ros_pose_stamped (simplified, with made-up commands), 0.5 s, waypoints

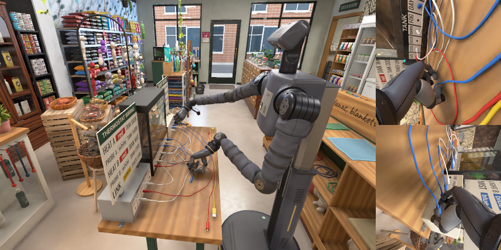R 641 -436 924, 70 0 -71, -1 100 0, 0, tips 23 36 105, 19 57 107, 6 45 63, -11 43 55, -22 42 50. L 437 95 880, 9 61 -79, -99 14 -1, 10, tips 17 -30 106, 17 -67 107, 7 -44 73, -10 -41 64, -21 -39 59. Base. Camera 387 901 1526, 10 -91 -41, -99 -11 0
right_pose: {position: {x: 0.6411, y: -0.4364, z: 0.9245}, orientation: {x: -0.002, y: 0.925, z: 0.002, w: 0.380}}
right_gripper: {position: 0.0000}
right_thumb: {thumb_x: 0.0231, thumb_y: 0.0363, thumb_z: 0.1046}
right_index: {index_x: 0.0189, index_y: 0.0575, index_z: 0.1071}
right_middle: {middle_x: 0.0064, middle_y: 0.0450, middle_z: 0.0627}
right_ring: {ring_x: -0.0105, ring_y: 0.0434, ring_z: 0.0554}
right_little: {little_x: -0.0220, little_y: 0.0418, little_z: 0.0504}
left_pose: {position: {x: 0.4366, y: 0.0955, z: 0.8801}, orientation: {x: -0.620, y: 0.713, z: 0.211, w: 0.250}}
left_gripper: {position: 0.0099}
left_thumb: {thumb_x: 0.0170, thumb_y: -0.0305, thumb_z: 0.1058}
left_index: {index_x: 0.0173, index_y: -0.0669, index_z: 0.1072}
left_middle: {middle_x: 0.0066, middle_y: -0.0438, middle_z: 0.0727}
left_ring: {ring_x: -0.0098, ring_y: -0.0407, ring_z: 0.0640}
left_little: {little_x: -0.0214, little_y: -0.0393, little_z: 0.0592}
base: {forward: 0.0000, left: 0.0000, turn_left: 0.000}

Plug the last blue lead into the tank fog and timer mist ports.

right_pose: {position: {x: 0.6511, y: -0.4378, z: 0.9255}, orientation: {x: 0.003, y: 0.924, z: 0.001, w: 0.383}}
right_thumb: {thumb_x: 0.0208, thumb_y: 0.0552, thumb_z: 0.0931}
right_index: {index_x: 0.0229, index_y: 0.0375, index_z: 0.0936}
right_middle: {middle_x: 0.0064, middle_y: 0.0448, middle_z: 0.0633}
right_ring: {ring_x: -0.0108, ring_y: 0.0437, ring_z: 0.0552}
right_little: {little_x: -0.0214, little_y: 0.0411, little_z: 0.0510}
left_pose: {position: {x: 0.4387, y: 0.0972, z: 0.8826}, orientation: {x: -0.619, y: 0.714, z: 0.214, w: 0.249}}
left_gripper: {position: 0.0000}
left_thumb: {thumb_x: 0.0187, thumb_y: -0.0447, thumb_z: 0.1009}
left_index: {index_x: 0.0194, index_y: -0.0516, index_z: 0.1023}
left_middle: {middle_x: 0.0066, middle_y: -0.0438, middle_z: 0.0680}
left_ring: {ring_x: -0.0101, ring_y: -0.0406, ring_z: 0.0601}
left_little: {little_x: -0.0204, little_y: -0.0393, little_z: 0.0563}
base: {forward: 0.0001, left: 0.0000, turn_left: 0.000}
